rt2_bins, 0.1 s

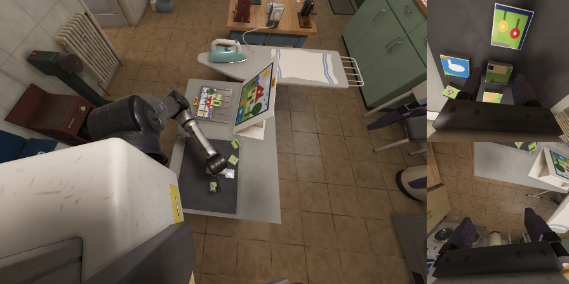R 499 43 588, 0 0 -100, 0 100 0, 94. L 223 177 42, 0 0 -100, -94 35 0, 60. Base. Head 75 69. Camera 175 54 813, 9 35 -93, 97 -26 0

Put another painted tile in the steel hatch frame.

0 128 128 128 128 128 128 0 128 127 124 129 128 127 92 128 128 128 128 128
